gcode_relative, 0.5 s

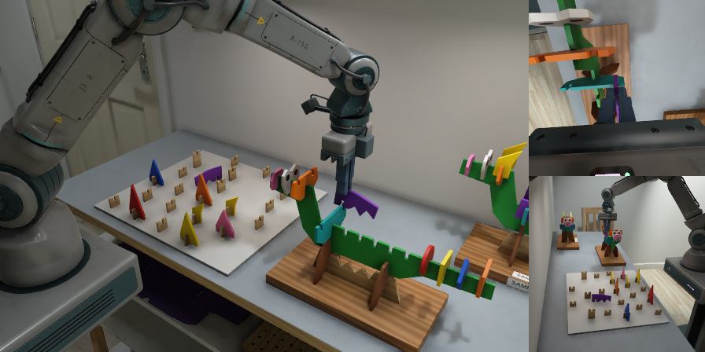R 460 -399 208, 0 0 -100, 100 -6 0, 5. Base. Camera -261 -702 653, 73 49 -48, 55 -83 -2

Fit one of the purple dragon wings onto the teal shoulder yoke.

G91 G1 X11.9 Y-0.2 Z-11.8 A0.0 B8.3 C0.1 S0.0
